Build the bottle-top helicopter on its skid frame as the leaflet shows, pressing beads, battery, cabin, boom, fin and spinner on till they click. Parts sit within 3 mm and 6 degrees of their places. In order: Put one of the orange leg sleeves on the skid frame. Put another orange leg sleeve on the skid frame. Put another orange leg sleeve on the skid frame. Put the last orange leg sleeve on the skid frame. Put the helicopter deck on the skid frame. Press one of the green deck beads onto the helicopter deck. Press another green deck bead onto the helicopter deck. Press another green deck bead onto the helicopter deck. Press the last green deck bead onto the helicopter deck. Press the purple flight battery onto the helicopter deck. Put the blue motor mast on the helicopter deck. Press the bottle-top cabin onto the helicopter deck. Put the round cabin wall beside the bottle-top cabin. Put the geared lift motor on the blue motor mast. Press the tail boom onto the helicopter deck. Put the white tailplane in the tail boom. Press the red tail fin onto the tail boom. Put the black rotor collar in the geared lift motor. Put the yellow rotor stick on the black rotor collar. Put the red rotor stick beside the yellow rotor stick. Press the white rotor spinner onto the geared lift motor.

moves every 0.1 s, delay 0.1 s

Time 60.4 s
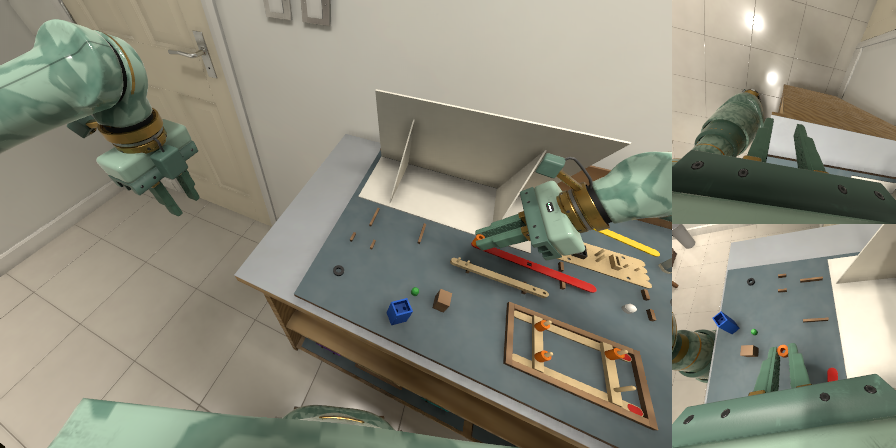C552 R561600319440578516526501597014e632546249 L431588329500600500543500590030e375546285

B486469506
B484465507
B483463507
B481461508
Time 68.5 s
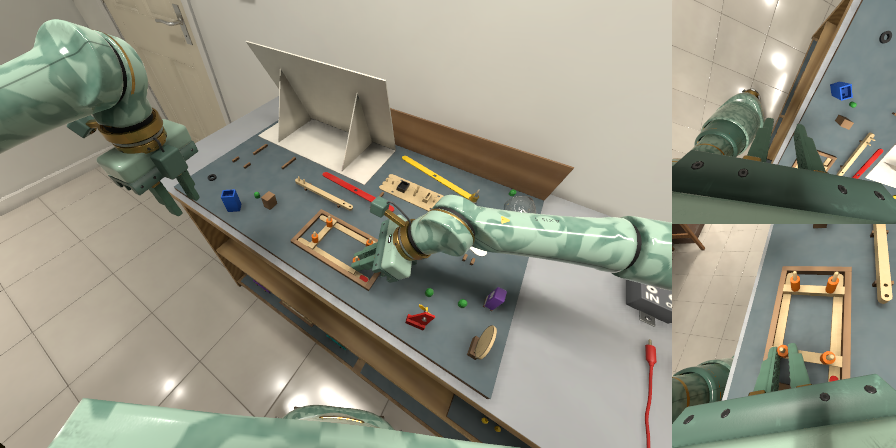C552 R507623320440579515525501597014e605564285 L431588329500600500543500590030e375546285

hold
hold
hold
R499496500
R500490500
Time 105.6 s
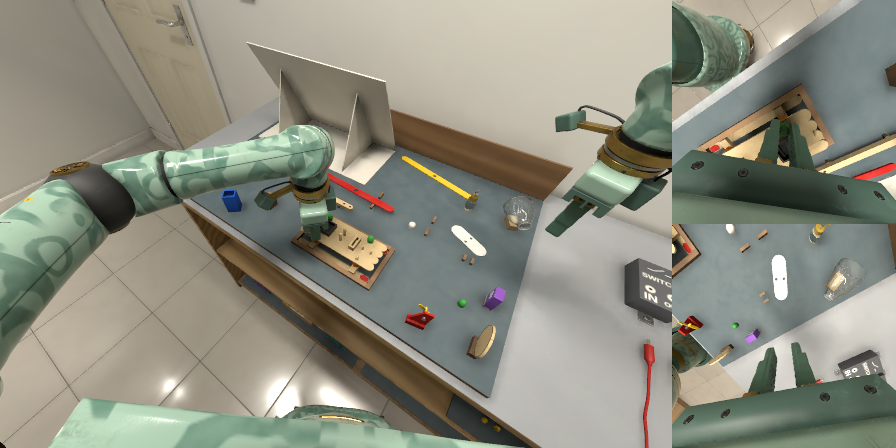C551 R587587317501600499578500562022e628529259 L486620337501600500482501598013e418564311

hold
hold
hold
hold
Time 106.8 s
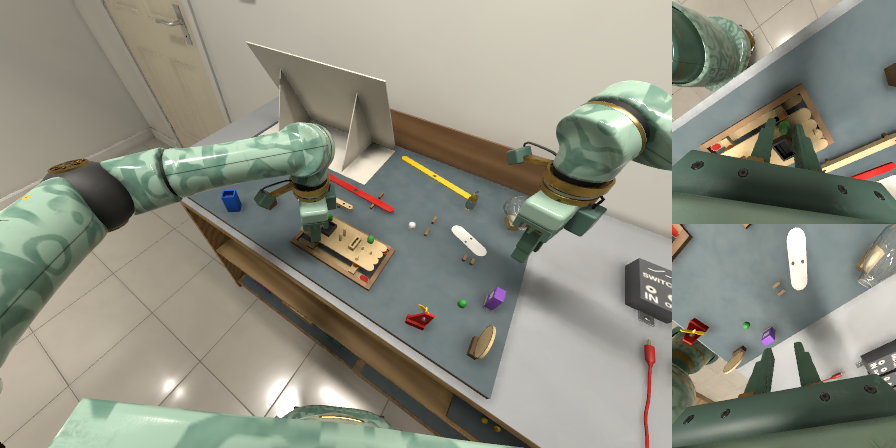C552 R572601308511598482585500553029e621532272 L486617336501600499482501598024e417562311

R465535479489508494500 L482476498
R471531482491507496500 L469473496
R479525487493505497500 L458474495
R488518492 L451475495
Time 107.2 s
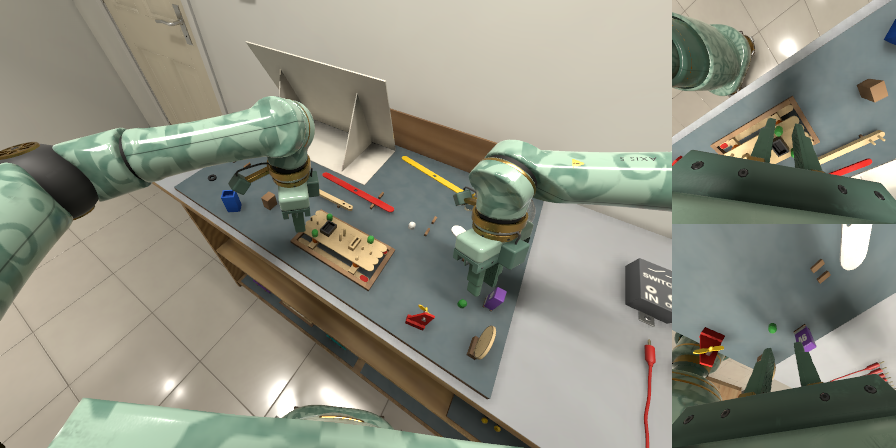C552 R560615300516593467590500544029e611540284 L474606335501600499482501598024e405555308

R494511496499501500500 L450477495
R498505498 L450478495
L449478495
R500500500500500500500 L449479494
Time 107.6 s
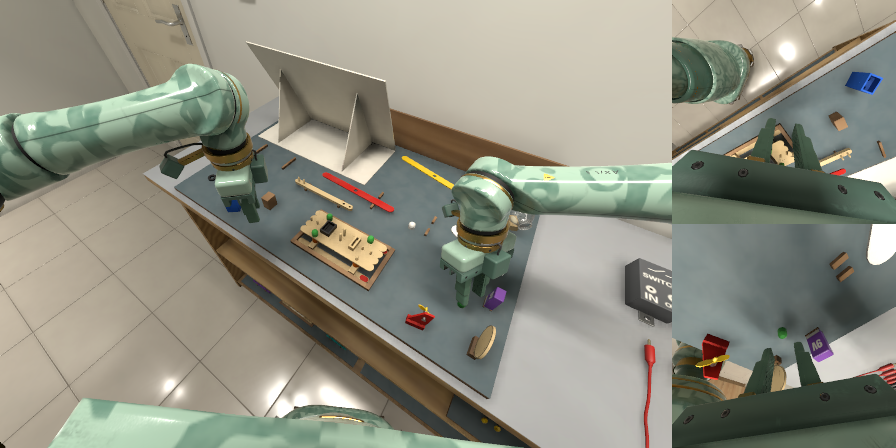C552 R559618299516593466590500543029e610542285 L455598334501600499482501598024e392550302

L449480494
L449482495
L453484495
L460489495
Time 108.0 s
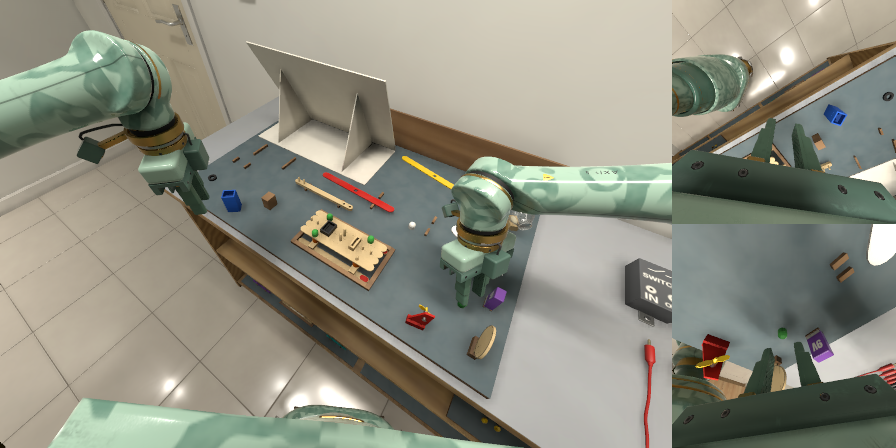C552 R559618299516593466590500543029e610542286 L432589331501600499482501598024e375544286

L469493496
L479498498
L488501499500500501500
L495502499
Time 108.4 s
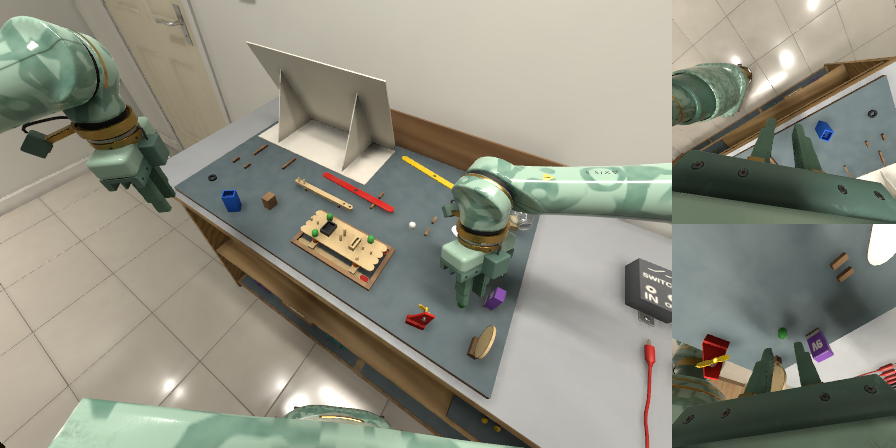C552 R559618299516593466590500543029e610542286 L422588330501600499482501598024e370543279

hold
hold
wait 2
R501506499
R501513499
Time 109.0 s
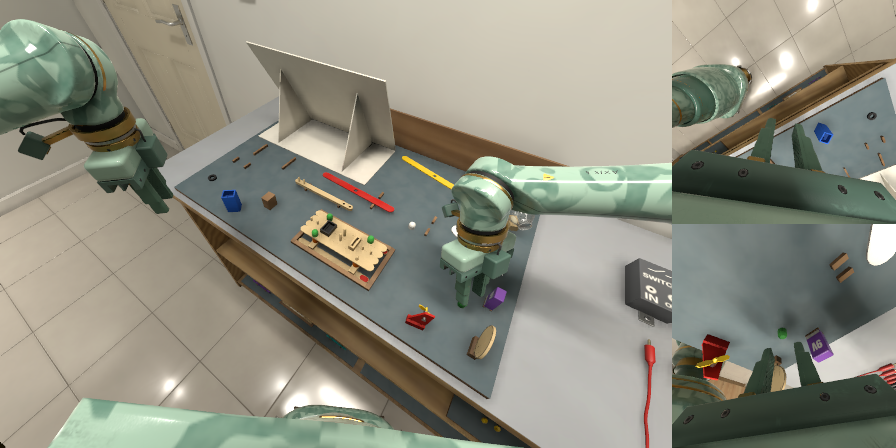C552 R559618299516593466590500543029e610543285 L422588330501600499482501598024e370543279

R501517499
R500518500
R500514500
R500508499
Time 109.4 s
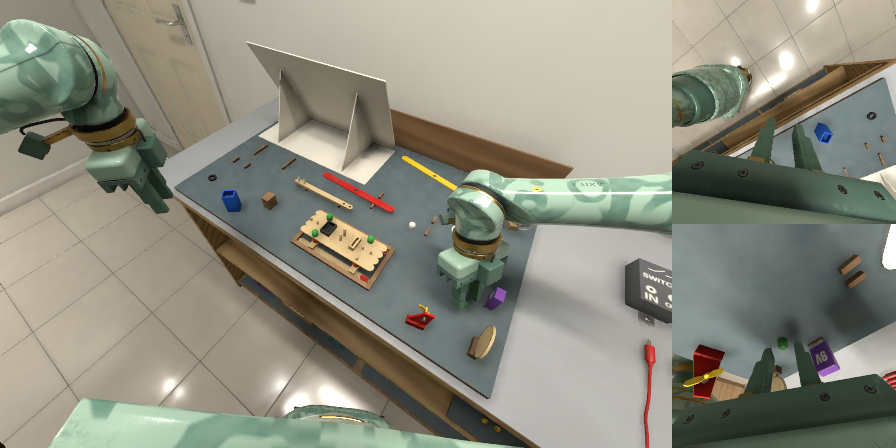C552 R559625299516592465590500543029e609546286 L422588330501600499482501598024e370543279

R500503499
hold
hold
R500499500500500500471
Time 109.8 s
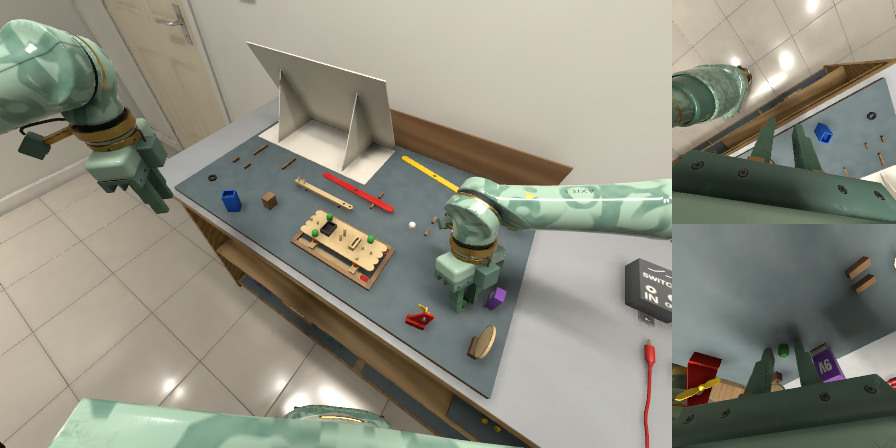C552 R559627299516593466590500543029e609547286 L422588330501600499482501598024e370543279

hold
hold
hold
hold
R499494500
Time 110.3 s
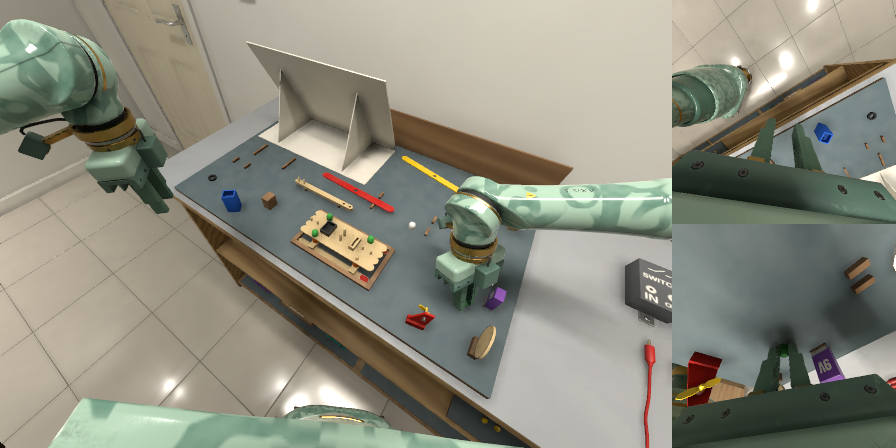C552 R559627299516592465590500543014e609547286 L422588330501600499482501598024e370543279

R496489501
R488485504
R478483509
R467483514
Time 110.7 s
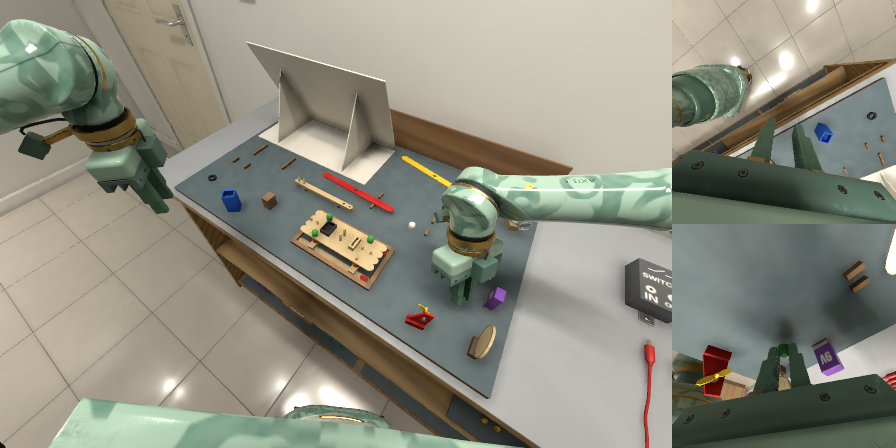C552 R555622301516593466590500543014e607545287 L422588330501600499482501598024e370543279

R458484517
R455486518
R454488518
R454489518
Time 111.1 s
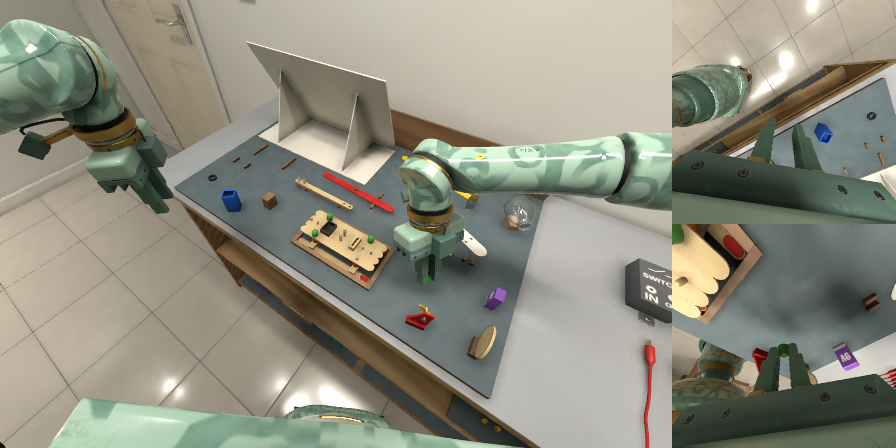C552 R535615309517592465590500543014e589543299 L422588330501600499482501598024e370543279

R454490519
R455491518
R458493517
R465497514
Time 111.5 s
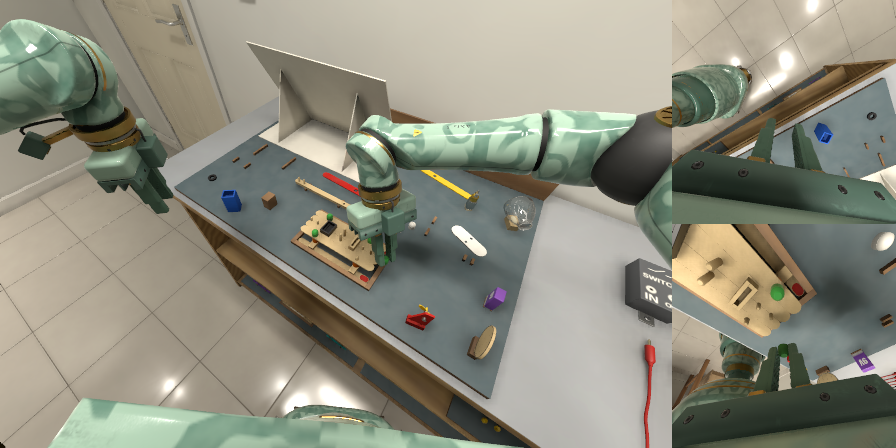C552 R516611316517592465590500543014e570542305 L422588330501600499482501598024e370543279

R473500511
R483503507
R492505503
R497504501
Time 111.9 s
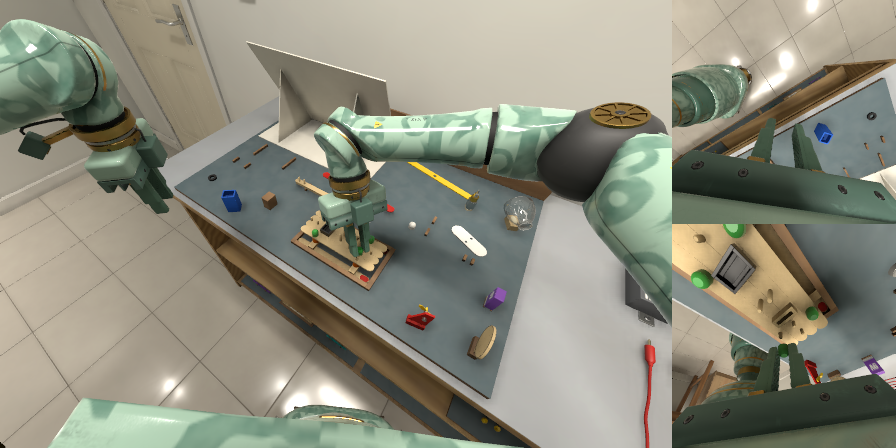C552 R508612320516592465590500543014e561543306 L422588330501600499482501598024e370543279

hold
hold
R501499500
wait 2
R500501499
R501503499500501500500
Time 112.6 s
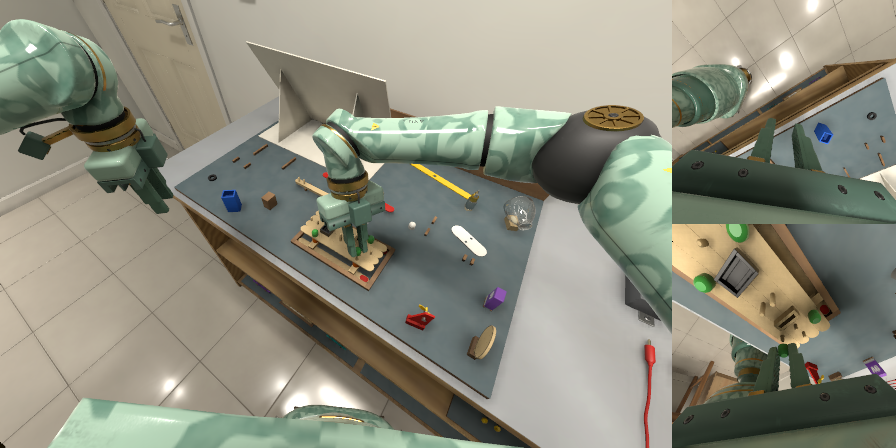C552 R507612320516592465590500543014e561544306 L422588330501600499482501598024e370543279

R501505499
R501505499
R501505499
R501505499
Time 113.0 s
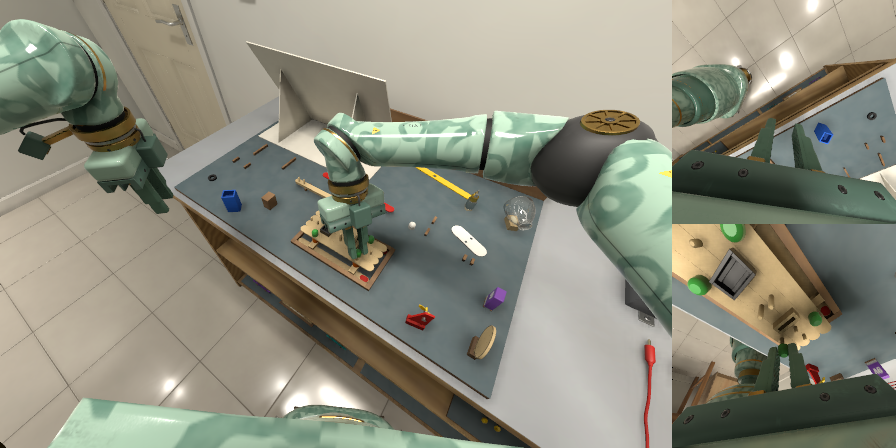C552 R508615320516592465591500542014e561545306 L422588330501600499482501598024e370543279

R500505499
R500504500
R500505500
R500504500
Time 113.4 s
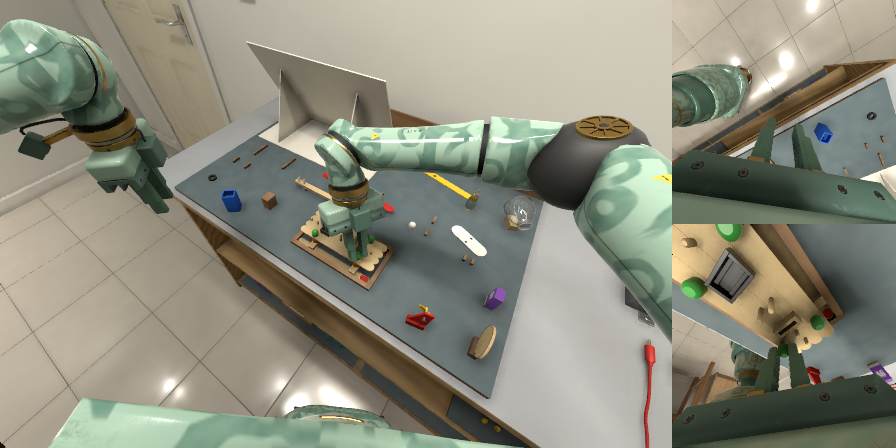C552 R508617320516592465591500542014e561546306 L422588330501600499482501598024e370543279

R500504500
R501504500
R501504500
R501505500
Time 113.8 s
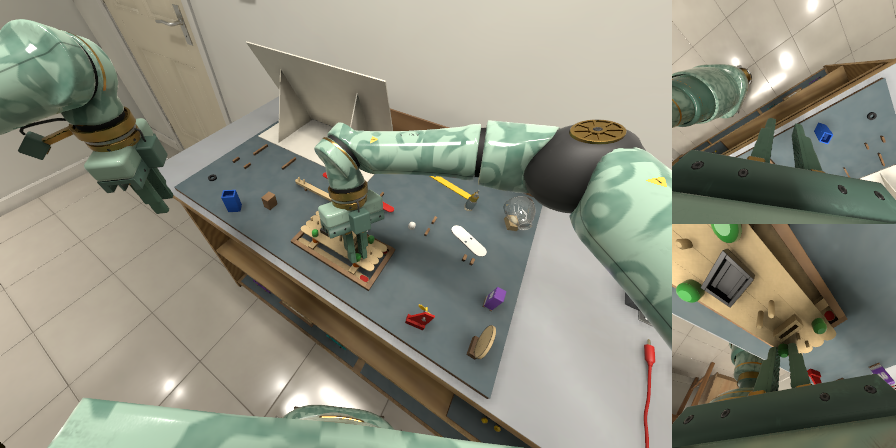C552 R508618320516592465591500542014e560547306 L422588330501600499482501598024e370543279

R501507500
R501508500
R501509500
R501510500
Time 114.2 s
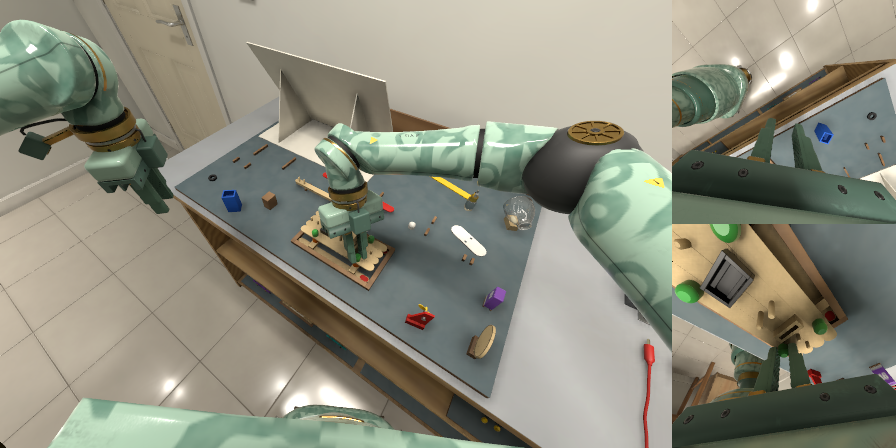C551 R508618320516592465591500542014e560547306 L422588331501600499482501598024e370543280

R500500501500500500500
hold
hold
R501500500
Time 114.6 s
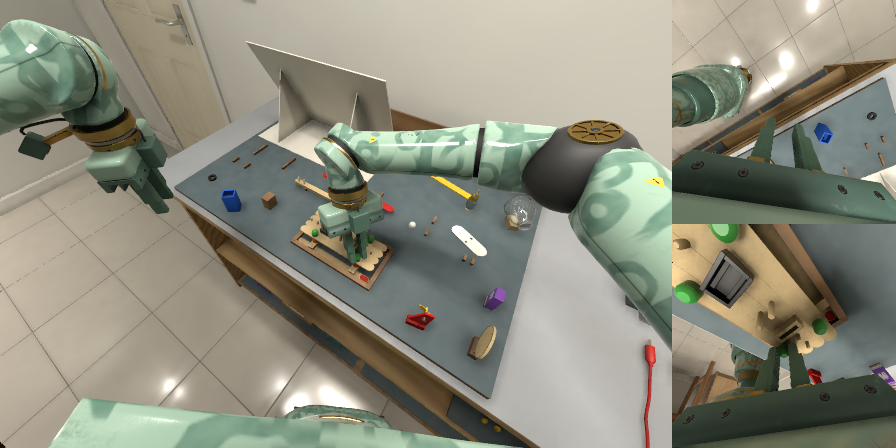C552 R508618320516592464591501542014e560547306 L422588330501600499482501598024e370543279

hold
hold
R501500500500500500511
hold
hold
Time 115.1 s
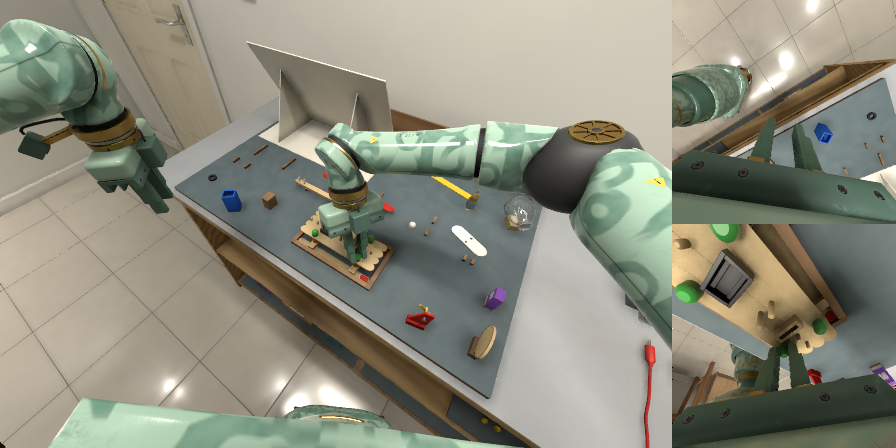C552 R508618320516592464591501542025e560547306 L422588330501600499482501598024e370543279

R500500499501499500500
R500498499
R500493499500500500500
R502487499500500500500
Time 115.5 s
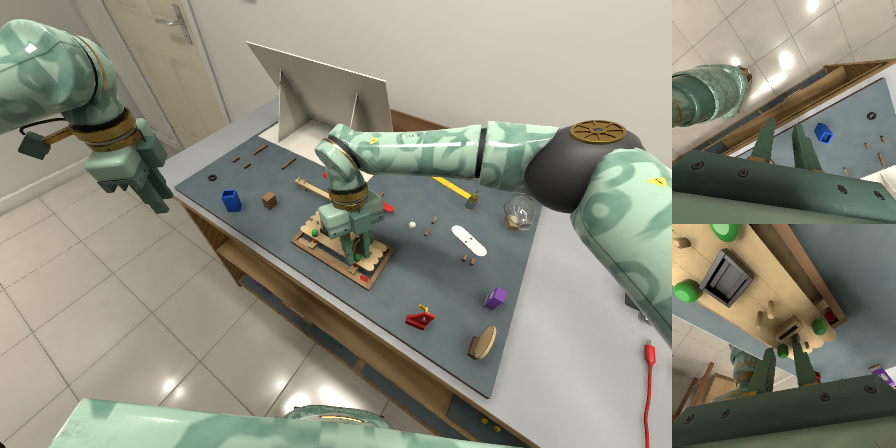C552 R508618320516592465590500543025e561546306 L422588330501600499482501598024e370543279

R510482497502498501500
R521481494503495502500
R536486489505492503500
R547490486506489503500
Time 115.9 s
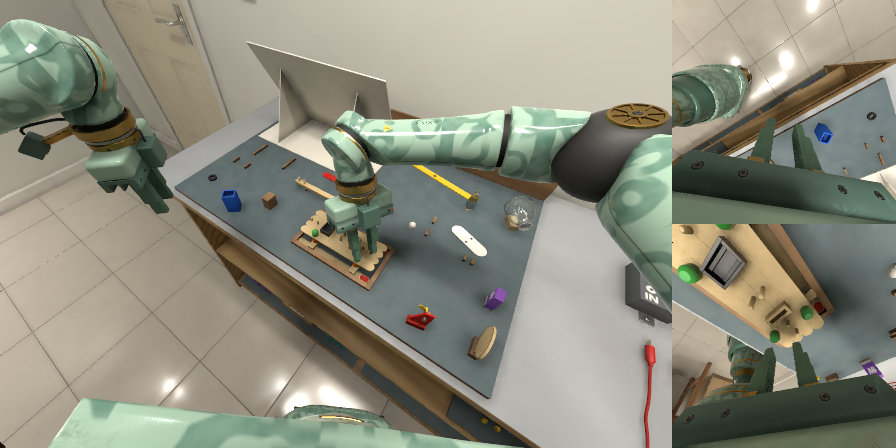C552 R514611318516594469588501547025e573541304 L422588330501600499482501598024e370543279

R552493484507488504500
R552496484507488505500
R551497484506488505500
R551498484506488504500
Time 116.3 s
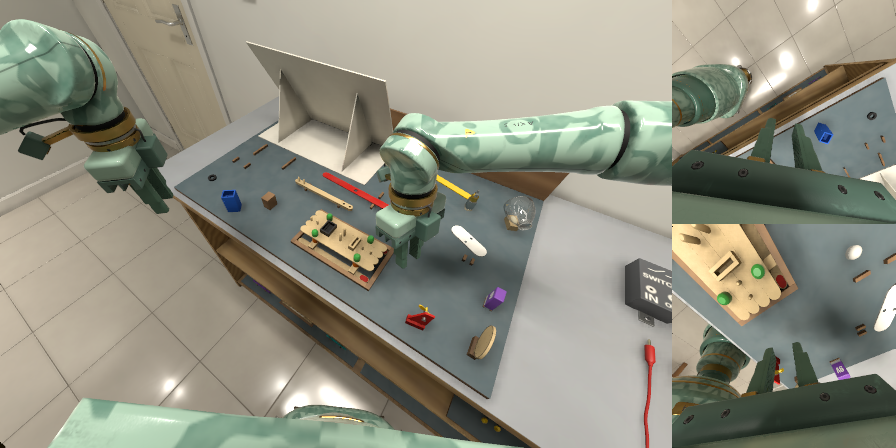C552 R533608313513597481580501560025e592537298 L422588330501600499482501598024e370543279

R551498484506488505500
R551499484506489506500
R549500484505489505500
R545501485505489505500
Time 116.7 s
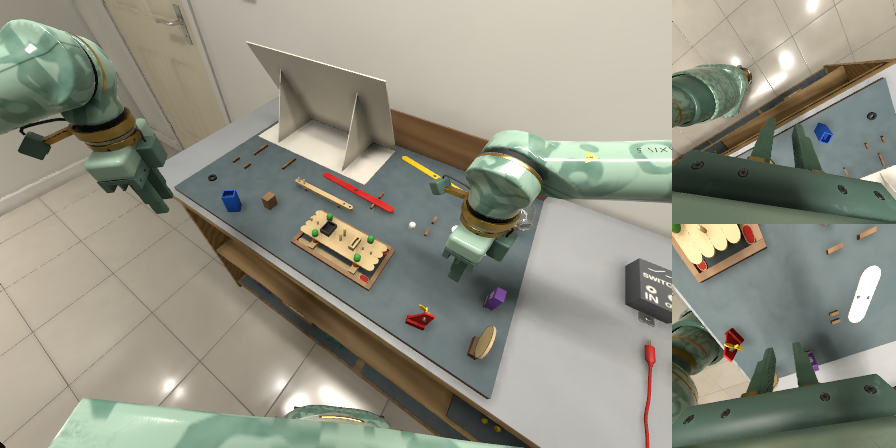C552 R557608305506600494567501574025e619535275 L422588330501600499482501598024e370543279

R537503488504491504500
R527505491502494503500
R517506495501496502500
R509505497
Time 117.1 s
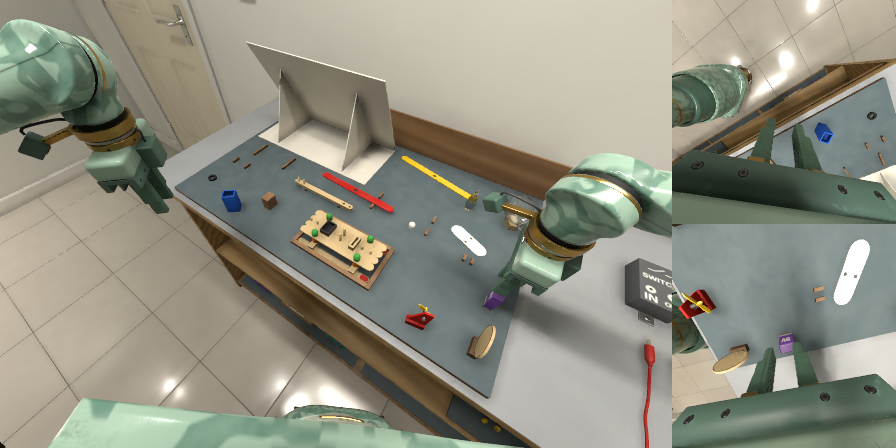C552 R571609301500600499558500581025e628537261 L422588330501600499482501598024e370543279

R504503498
hold
hold
R500499500500500500515
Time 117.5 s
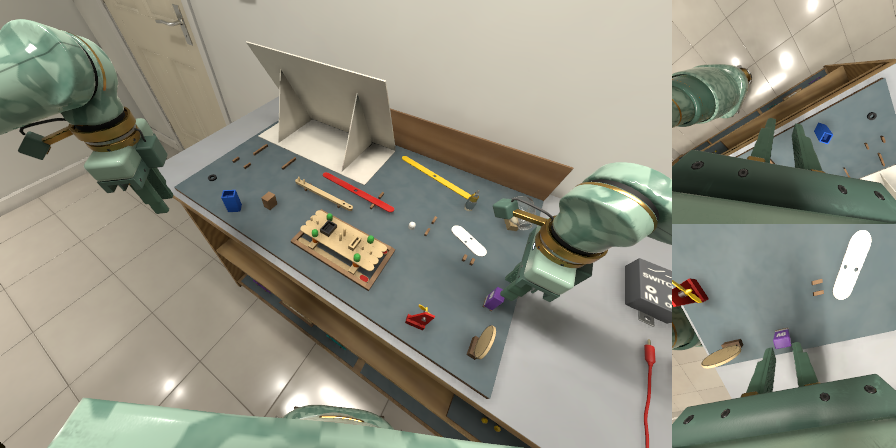C552 R573611300500600499557501582025e629537258 L422588330501600499482501598024e370543279

hold
hold
R499503499
R498508499
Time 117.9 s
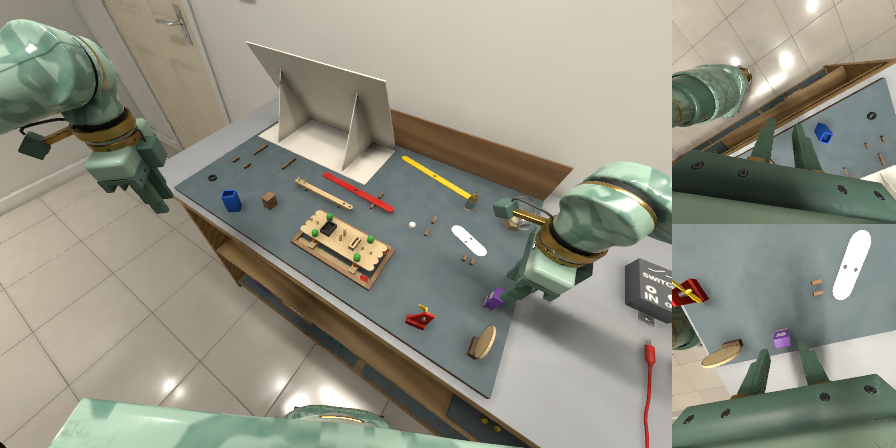C552 R573611300500600499557501582040e629537258 L422588330501600499482501598024e370543279

R498514499500500499500
R498519499
R499519499
R500517499
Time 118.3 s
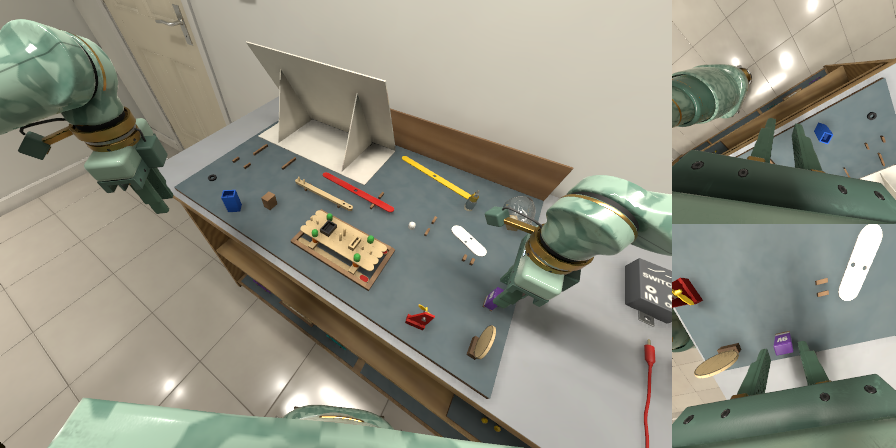C552 R572617300501600499557500582040e628540261 L422588330501600499482501598024e370543279

R500512500
R500507500
R500503500
hold
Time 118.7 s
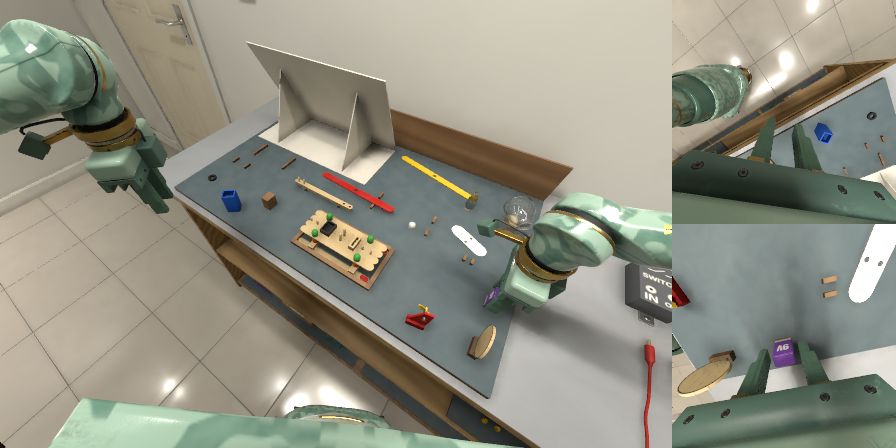C552 R572622300501600499557500582040e628542261 L422588330501600499482501598024e370543279

hold
R500500499500500500460
hold
hold
